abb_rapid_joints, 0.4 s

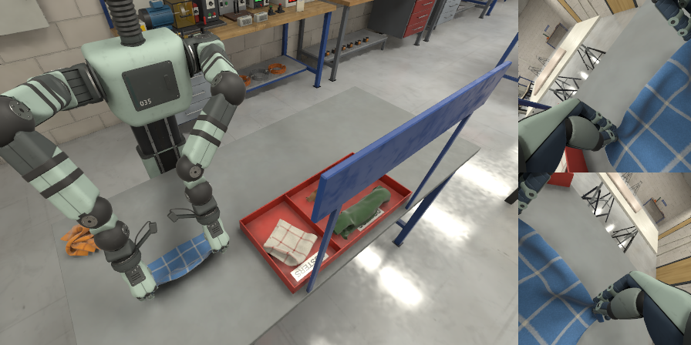R joints 114 21 14 97 13 10 -20, 536 -245 53, -17 -1 -99, 99 1 -17, 0, tips 12 34 105, 18 42 106, 4 42 106, -11 38 102. L joints 97 -11 50 71 50 9 -3, 531 -53 51, -17 -1 -99, -99 0 17, 0, tips 13 -32 105, 19 -42 106, 2 -40 105, -10 -38 102. Torso joints 835. Base. Camera 922 -155 770, -58 39 -72, 57 82 -1
T_ROB_R: MoveAbsJ [113.7,20.9,14.3,96.7,13.0,10.0,-20.3], vmax, fine, tool0;
T_ROB_R: g_MoveTo 0.0;
T_ROB_R: Set_thumb [12.1,34.3,105.5];
T_ROB_R: Set_index [18.3,42.3,105.6];
T_ROB_R: Set_middle [4.1,41.8,106.3];
T_ROB_R: Set_ring [-10.7,38.3,102.4];
T_ROB_L: MoveAbsJ [96.5,-11.2,50.2,70.9,50.0,9.0,-3.1], vmax, fine, tool0;
T_ROB_L: g_MoveTo 0.0;
T_ROB_L: Set_thumb [13.2,-32.5,105.0];
T_ROB_L: Set_index [18.6,-42.0,105.5];
T_ROB_L: Set_middle [1.7,-40.3,105.4];
T_ROB_L: Set_ring [-10.4,-38.2,102.0];
Set_torso [834.6];
Set_base [0.0,0.0,0.0];

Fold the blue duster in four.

T_ROB_R: MoveAbsJ [109.4,19.5,14.9,89.8,12.0,7.3,-20.6], vmax, fine, tool0;
T_ROB_R: Set_thumb [16.4,66.4,89.4];
T_ROB_R: Set_index [15.4,23.0,96.2];
T_ROB_R: Set_middle [4.2,31.1,100.6];
T_ROB_R: Set_ring [-10.7,38.8,102.3];
T_ROB_L: MoveAbsJ [93.1,-13.5,47.6,62.1,47.6,5.9,-7.1], vmax, fine, tool0;
T_ROB_L: Set_thumb [16.9,-62.5,90.0];
T_ROB_L: Set_index [15.2,-23.8,96.4];
T_ROB_L: Set_middle [4.4,-31.6,100.5];
T_ROB_L: Set_ring [-10.1,-39.0,101.9];
Set_base [-0.1,0.1,0.0];
